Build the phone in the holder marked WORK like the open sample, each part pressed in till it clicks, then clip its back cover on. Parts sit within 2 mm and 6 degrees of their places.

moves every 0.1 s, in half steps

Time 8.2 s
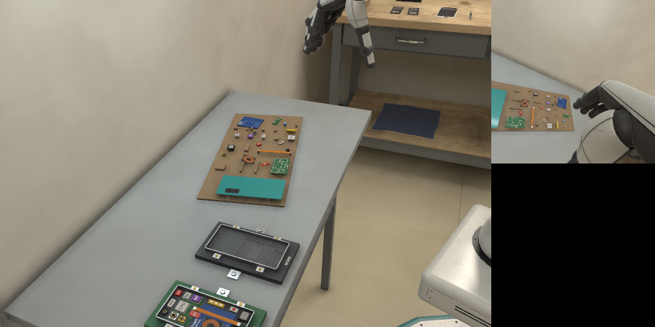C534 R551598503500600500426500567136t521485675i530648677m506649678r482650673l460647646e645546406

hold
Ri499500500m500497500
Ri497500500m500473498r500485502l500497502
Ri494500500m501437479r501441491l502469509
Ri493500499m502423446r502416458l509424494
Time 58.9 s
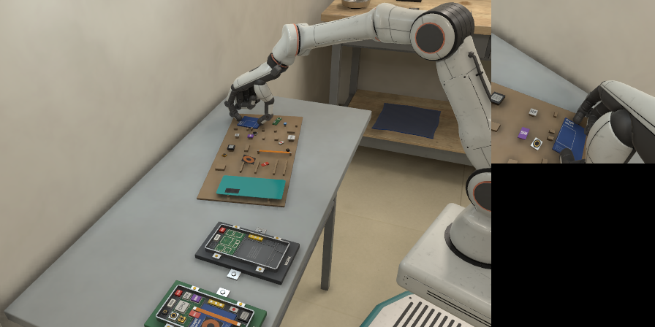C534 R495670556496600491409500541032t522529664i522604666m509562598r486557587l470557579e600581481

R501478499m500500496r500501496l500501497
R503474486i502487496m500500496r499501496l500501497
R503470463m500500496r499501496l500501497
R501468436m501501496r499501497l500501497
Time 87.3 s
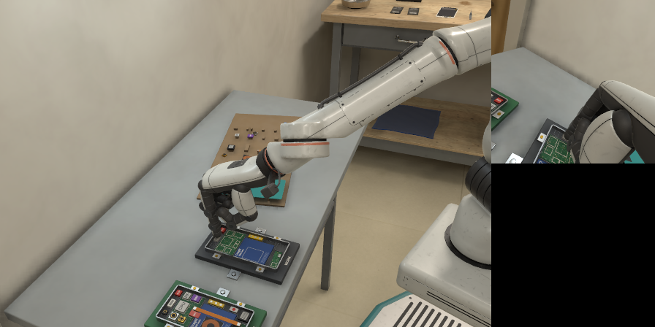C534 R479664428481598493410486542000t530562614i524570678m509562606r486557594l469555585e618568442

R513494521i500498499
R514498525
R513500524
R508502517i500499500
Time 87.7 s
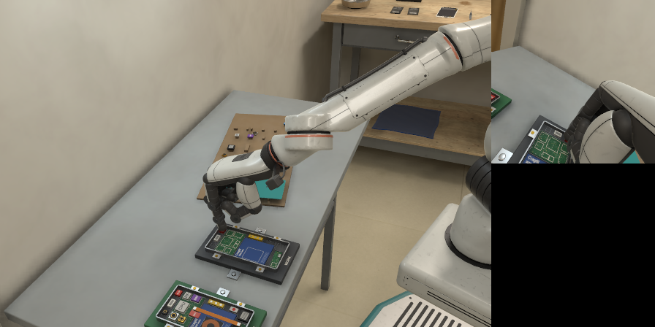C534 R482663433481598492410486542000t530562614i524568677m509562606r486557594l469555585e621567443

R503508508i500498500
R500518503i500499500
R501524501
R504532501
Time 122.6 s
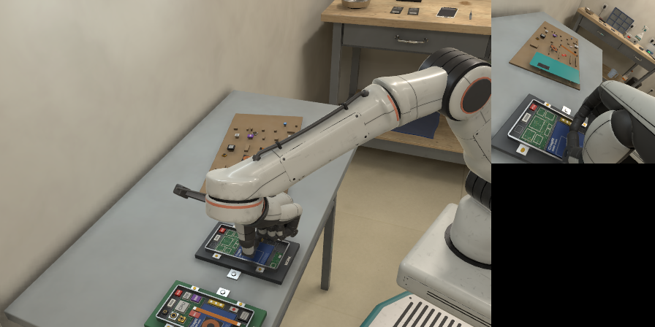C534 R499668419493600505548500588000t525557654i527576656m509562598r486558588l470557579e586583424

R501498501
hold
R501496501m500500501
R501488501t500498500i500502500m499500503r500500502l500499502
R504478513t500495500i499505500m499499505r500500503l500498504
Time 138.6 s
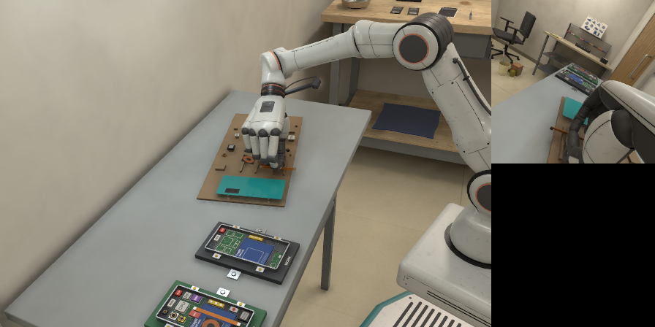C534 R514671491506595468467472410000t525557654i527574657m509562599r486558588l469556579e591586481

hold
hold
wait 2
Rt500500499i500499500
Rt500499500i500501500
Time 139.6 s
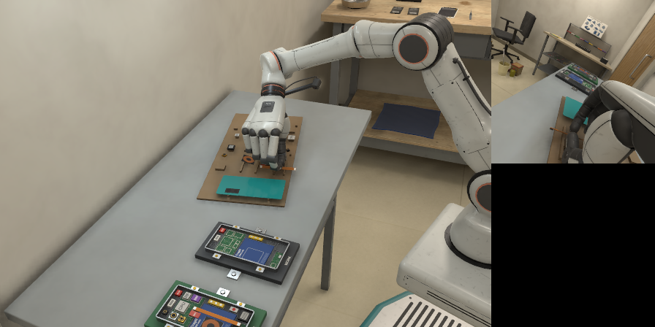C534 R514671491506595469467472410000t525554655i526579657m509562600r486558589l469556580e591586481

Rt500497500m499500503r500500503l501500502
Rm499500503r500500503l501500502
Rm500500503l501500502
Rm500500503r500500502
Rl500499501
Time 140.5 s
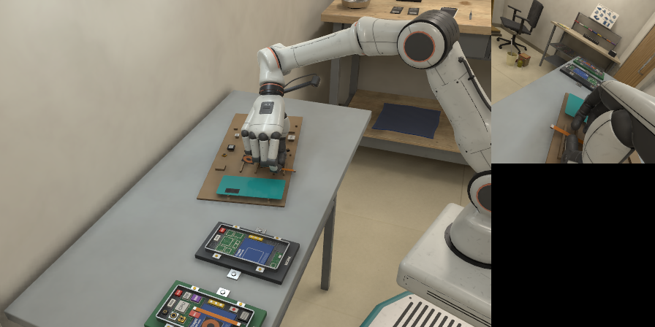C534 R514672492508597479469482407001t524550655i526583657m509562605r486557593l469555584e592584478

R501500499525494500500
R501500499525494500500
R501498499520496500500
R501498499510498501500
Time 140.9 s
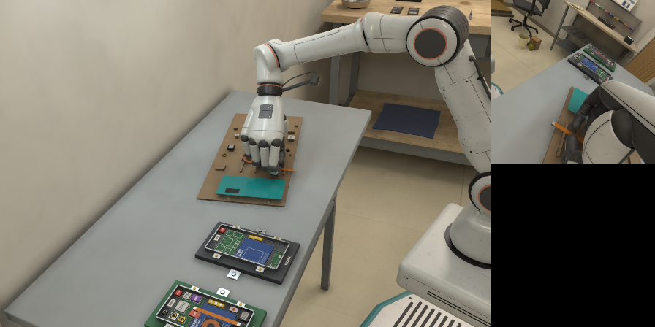C534 R514672492508600497473499404001t524550655i526583657m509562605r486557593l469555584e594580472

hold
hold
hold
R504498499500506500500
R504500499500510500500
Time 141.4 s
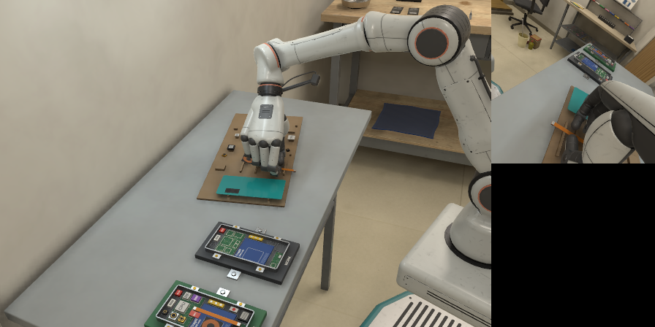C534 R514672492508600497472500404001t524550655i526583657m509562605r486557593l469555584e595579472

R506500500500512500500
R504498499500512500500
hold
R504498499501502501500
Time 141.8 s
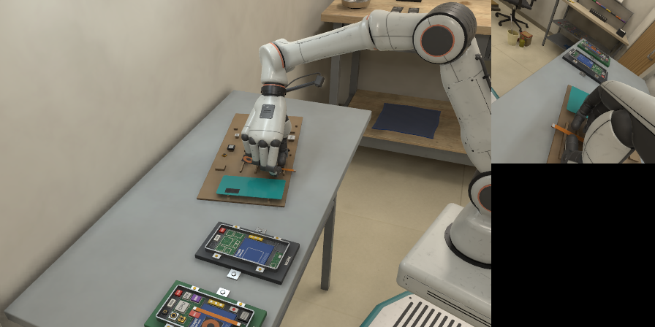C534 R515672492508600497464500407001t524550655i526583657m509562605r486557593l469555584e597578471

hold
hold
Rt500502500i500497500
Rt500505500i500495500
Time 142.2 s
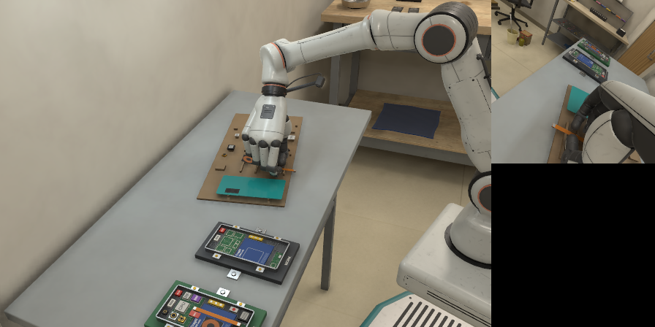C534 R515673492508600497464500407000t525551654i526582657m509562605r486557593l469555584e598578471

hold
Rt500504500i501495500
Rt500503500i501495500
Rt500503500i501495500
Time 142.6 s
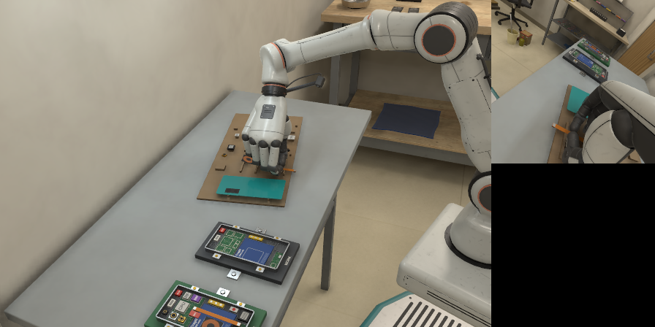C534 R515673492508600497464500407000t525556655i527577657m509562605r486557593l469555584e598578471

Rt500504500
Rt500501499i500498498m500500499
Rm500500497r500500497l501501497
Rm500500496r500500496
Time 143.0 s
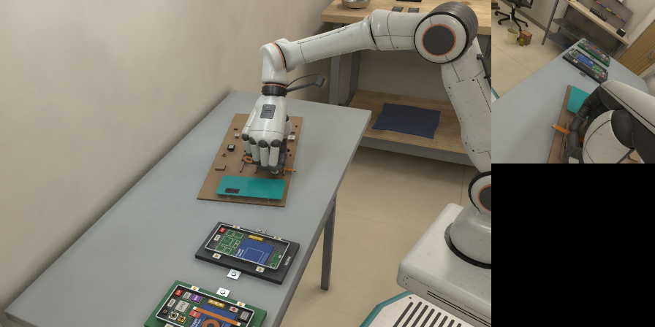C534 R515673492508600497464500407000t524556655i527576656m509562604r486557592l470556583e598578471

Rt500502499i500498500m500500496r500500496l501501496
Rm500500496r500501497
hold
hold
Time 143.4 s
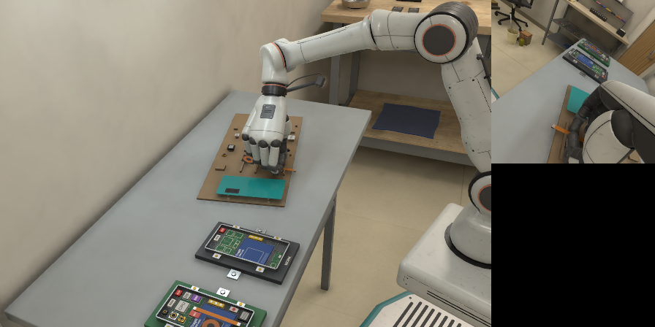C534 R515672492508600497464500407000t524556655i526575657m509562599r486558588l470557580e598578471

R500494500
R500490500
R503484500
R504478496
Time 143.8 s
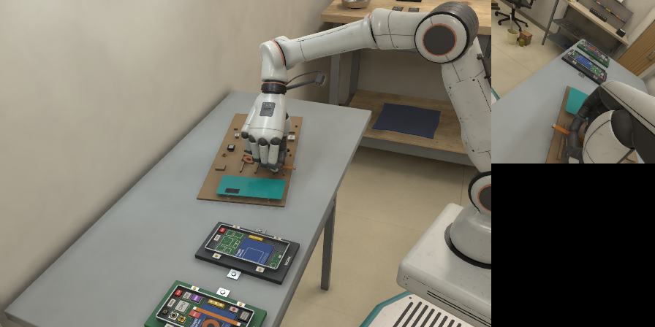C534 R515670492508600497464500407000t524556655i526575657m509562599r486558588l470557580e598578470

R500470480500502500500
R494466460500504500500
R489466438500504500500
R484470419500504500500
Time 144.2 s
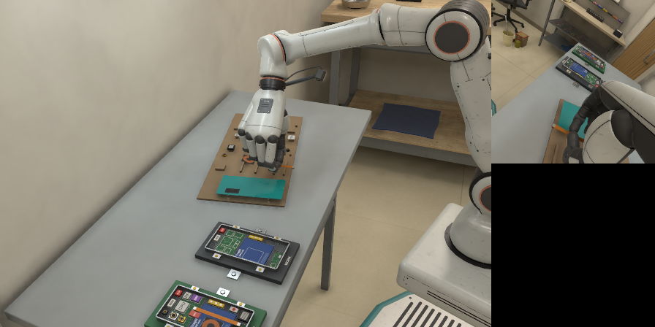C534 R513664484508600497462500408000t524556655i526575657m509562599r486558588l470557580e601575466

R483478404500504500500
R482482397499504501500
R482488394499504501500
R482492397499506501500
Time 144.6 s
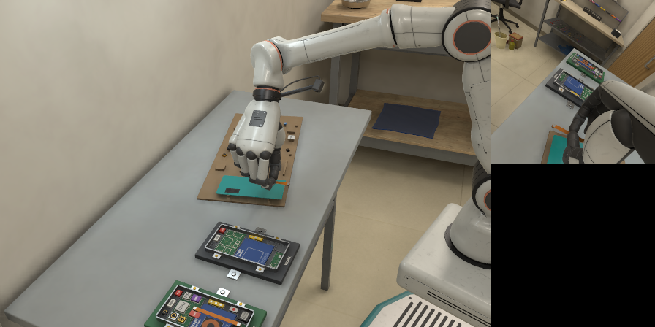C534 R508661459509600497459501409000t524556655i526575657m509562599r486558588l470557580e604572458

R482496391499506501500
R482500394
R482506394497504503500
R480508398497506503500
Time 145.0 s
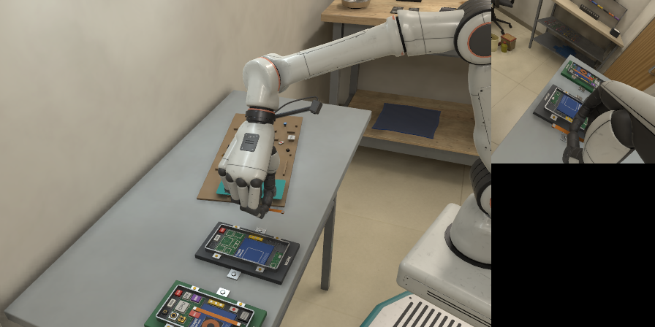C534 R504661439509600497456501410000t524556655i526575657m509562599r486558588l470557580e606571451

R484512408497506503500
R487518419497506503500
R490522439
R493522459500504503500
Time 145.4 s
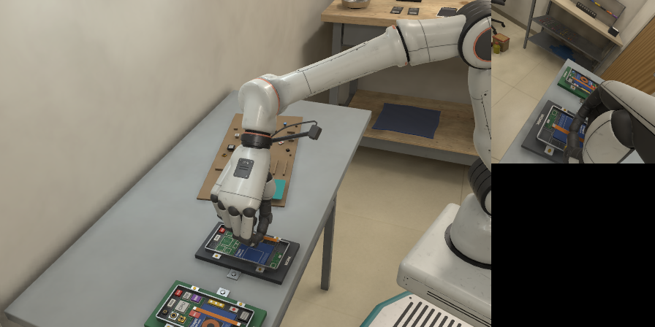C534 R500665421508600497453501412000t524556655i526575657m509562599r486558588l470557580e605571447

R497518480
R500514494
R501508501
hold
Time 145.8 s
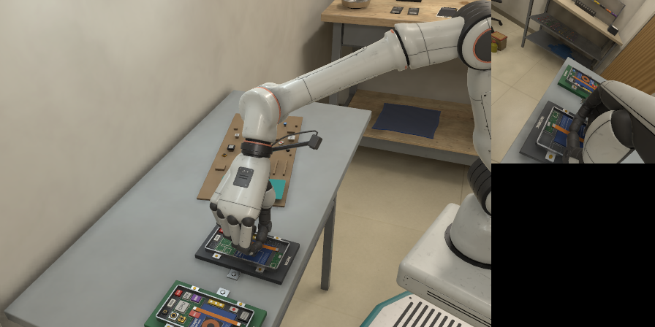C534 R500668419508600497452501412000t524556655i526575657m509562599r486558588l470557580e604571447

hold
hold
R501502504499498501500t501502499r500500499l500500499
R501506504500496503500
R501508504t501501499i500499499m500500501r500500501l500500501
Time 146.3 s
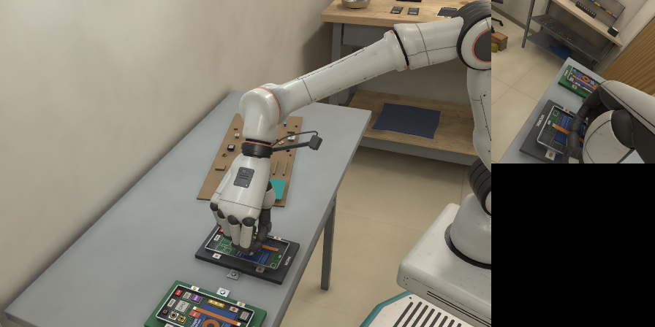C534 R500669419507600496453500412000t524556655i526575657m509562599r486558588l470557579e604571447

R501506501
R501504501m500500502
R503502500r500500501
Rl501499501
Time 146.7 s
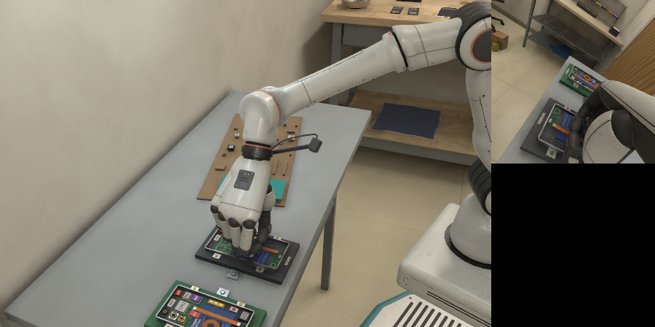C534 R500671419506600496453500412000t524556654i526575657m509562600r486558589l469557581e603572447

Rm500500501
Rr500500501
Ri500499500m500500501
Rt500501500
Rt500501500
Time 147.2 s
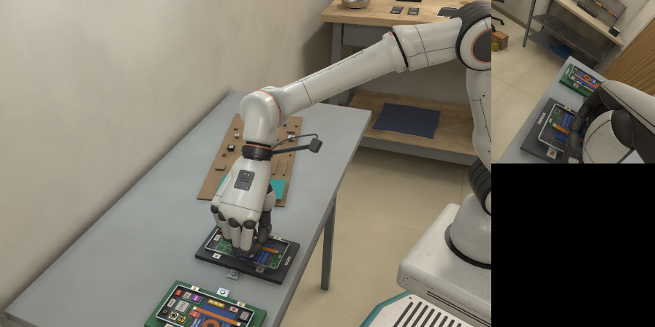C534 R500671419506600497453500412000t524556654i526575657m509561601r486558590l470556582e603571447

Rt500499500i500501500m500500499r500500499
Rt500498500i500502500
Rt500497500i500503500
Rt500497500i499505500m500500501r500500501l500500501
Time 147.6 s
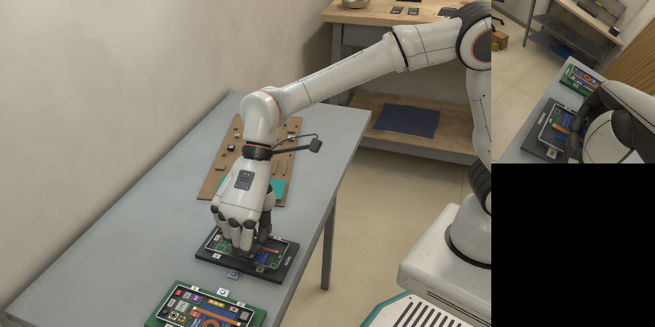C534 R500671419506600497453500412000t524555654i526577657m509562600r486558590l470556582e603571447

Rt500499500
hold
R501496501
R501486501
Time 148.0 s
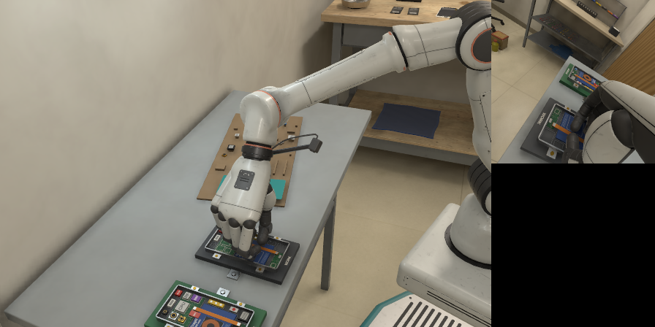C534 R500671419506600497453500412000t524553654i526581657m509562602r486558591l470556582e603571447

R501478501m500500501r500500501
R503482500t500499500m499500503r500500502l500500501
Rl500500502
Rr500500502
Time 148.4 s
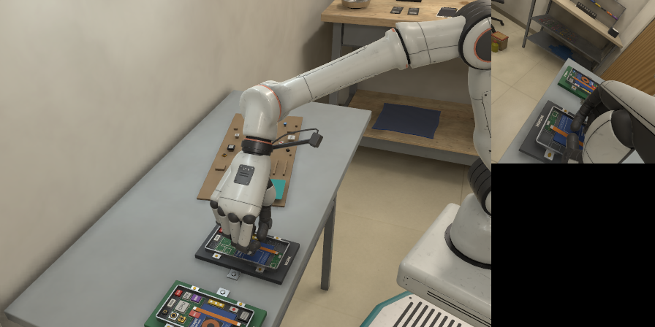C534 R500667419506600497453500412000t524553654i526581657m509561603r486558592l469556583e604571447

Rm500500501l501500501
R503498503t500498500i500502500
R504498516500502500500m500501501
R509498531500504500500t500498500
R514498554500508500500
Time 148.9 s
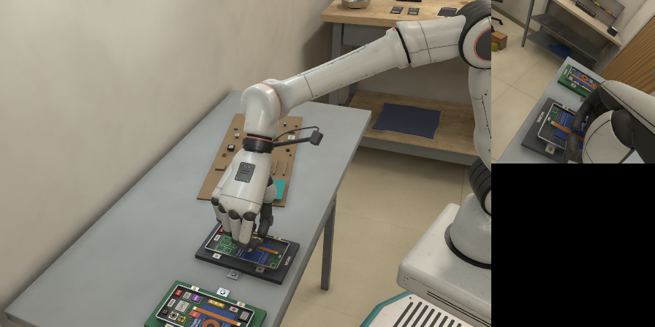C534 R500668421506600497452500412000t524551654i526583657m509562605r486558594l470556584e605571448

R518496575500510500500
R521492595499514499500
R524492603500518497500
R524492609500520497500
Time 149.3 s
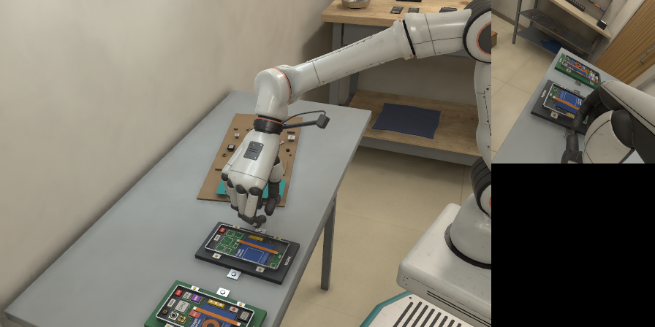C534 R504667442506600495443499418001t524551654i526583657m509562605r486558594l470556584e610570451

R526492607500518497500
R527492609500520497500
R526490607500520497500
R524490609500522497500
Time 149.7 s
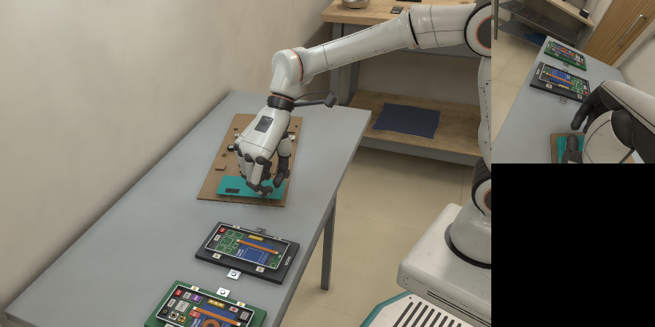C534 R510665465506599492431499428001t524551654i526583657m509562605r486558594l470556584e613569455

R524490609501522496500
R526492610500524494500
R526494607499524496500
R524496609500526497500
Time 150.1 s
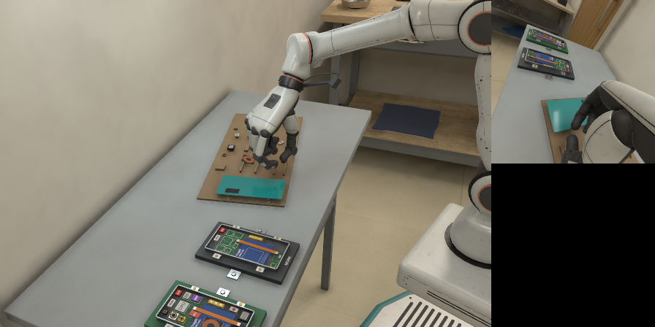C534 R515663488507599489419499441001t524551654i526583657m509562605r486558594l470556584e613570461

R524500609500526497500
R523504602500526497500
R523510593499526499500
R518514572500522500500
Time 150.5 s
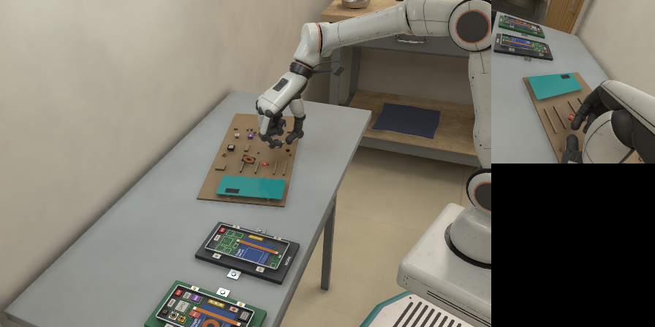C534 R519664508506599486410499456001t524551654i526583657m509562605r486558594l470556584e613572467

R514520551501518499500
R506518525
R501514507
hold
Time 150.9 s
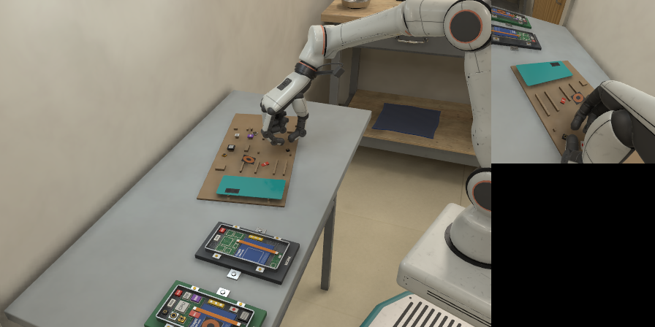C534 R521669518505599485406500466001t524551654i526583657m509562605r486558594l470556584e612573470

hold
R501498499
hold
R501500499500502500500
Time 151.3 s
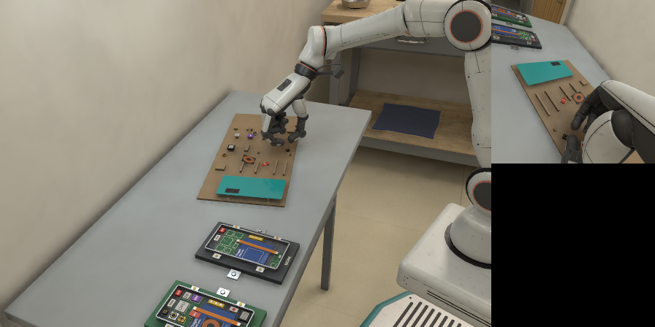C534 R521669518505599485406500466001t524551654i526583657m509562605r486558594l470556584e612572470

hold
R506502494
R510508487499498501500
R510514484
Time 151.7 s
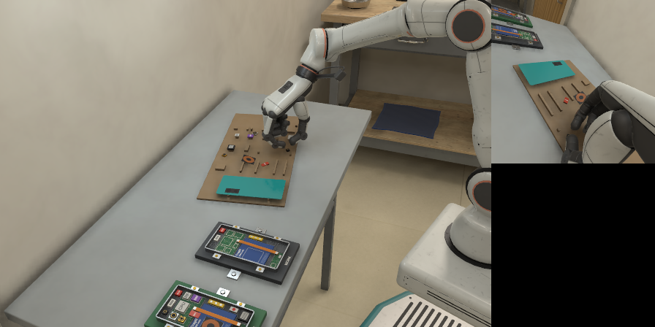C534 R522670516505599485406500466001t524551654i526583657m509562605r486558594l470556584e613572469

R506516492
R503512497
R500506500
R501502499
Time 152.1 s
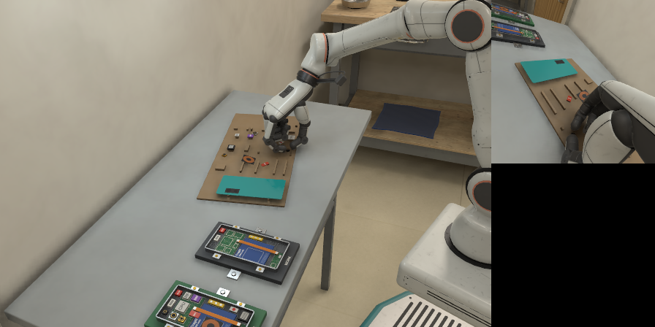C534 R522673515505599485406499466001t524551654i526584657m509562605r486558594l470556584e612572470

hold
R503498500
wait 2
Rt500505500i500495500
hold
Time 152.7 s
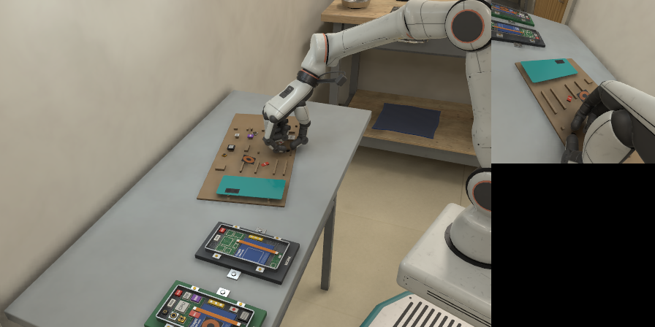C534 R522673515505599485406499466000t524551654i526583657m509562605r486558594l470556584e612572470

R501500499t500505500i500495499
Rt500503500i501494499
Rt500499500i500499499
Rt501500499i501497499m500500498r499500498l500500498
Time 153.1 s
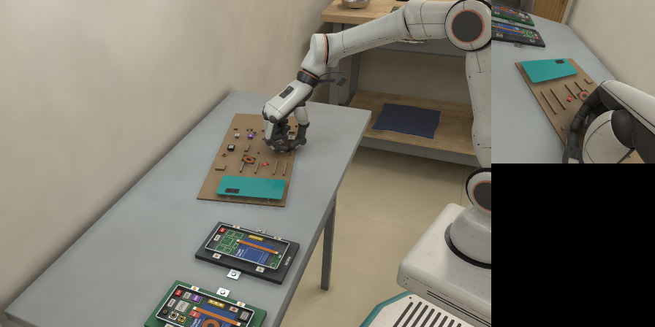C534 R522673515505599485406499466000t524555655i526579657m509562605r486558594l470556584e612572470

Rt501501498m500500496r499500496l500500496
Rt500503499m500500495
R503494500t500503499i500498499m500500495r500500496l501501497
R503490500m500500496r500501497l501501497
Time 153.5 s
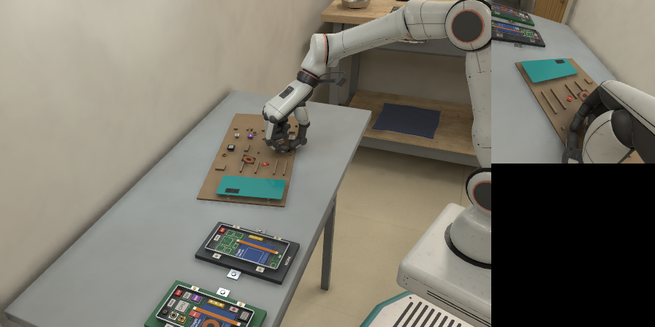C534 R522673515505599485406499466000t524554654i527579657m509562601r486557590l470556581e612572470

R500484500r500501497
R500480500
R497474489500496500500
R489468469500490500500
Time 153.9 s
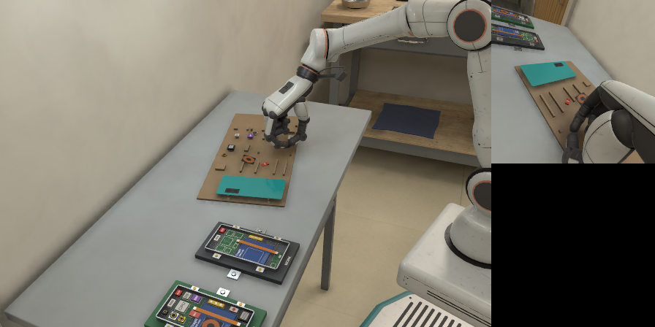C534 R522669514505599485406499465000t524554655i526579657m509562597r486558587l470557578e613572469

R475466446500484500500
R463468424500480500500
R455474410500478500500
R453480402500478500500
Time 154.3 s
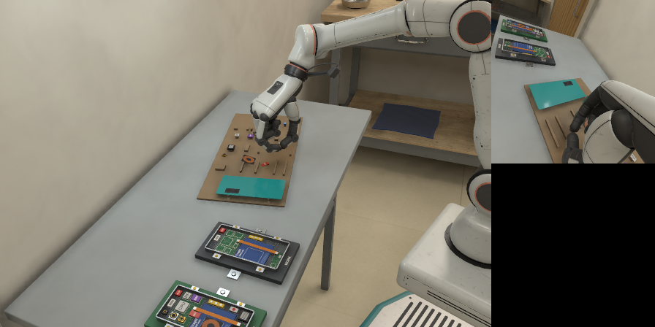C534 R514663500507599486412500452000t524554655i526579657m509562597r486558587l470557578e612571464

R452484401500480500500
R452486401499480501500
R452490401499480501500
R453494402499482501500
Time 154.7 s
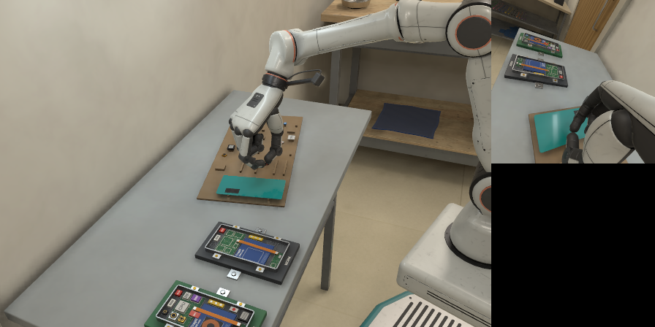C534 R504660478510599488421501439000t524554655i526579657m509562597r486558587l470557578e607571460

R453496402499482501500
R452498401499482501500
R453502402497482503500
R452502401497480503500
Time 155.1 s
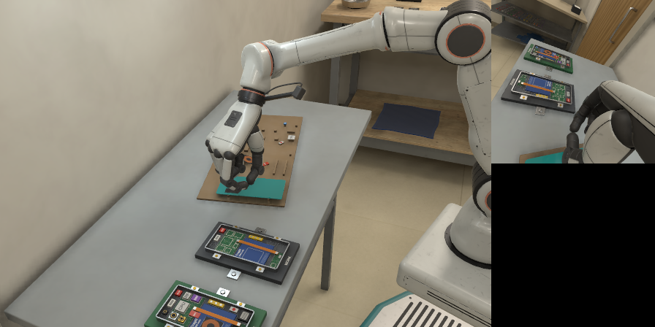C534 R494660459512599490429501429000t524554655i526579657m509562597r486558587l470557578e600574457

R453504402499480501500
R452508401499480501500
R455512404497480503500
R456516411497480503500
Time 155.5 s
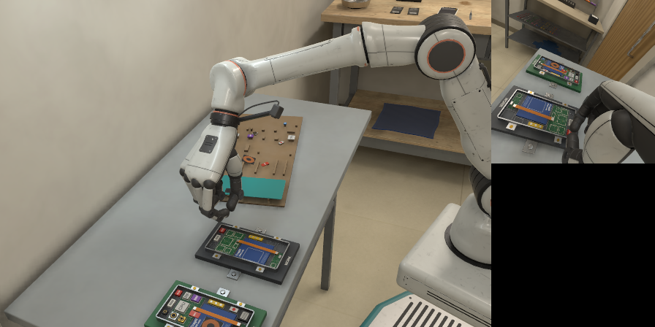C534 R483662435514599492443501418000t524554655i526579657m509562597r486558587l470557578e589579453

R463518424497482503500
R473520445499484501500
R484518467499488501500
R496516487
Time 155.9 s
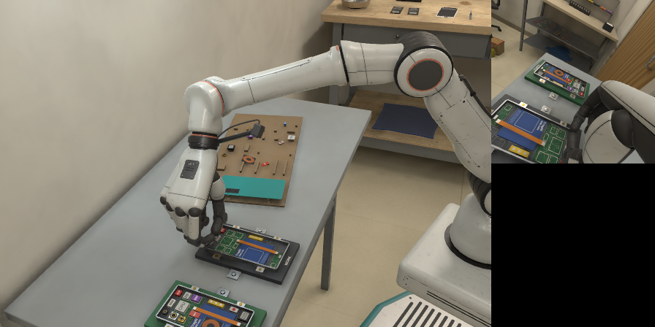C534 R476666422515599494454501411000t524554655i526579657m509562597r486558587l470557578e579585450

R501510499
hold
hold
hold
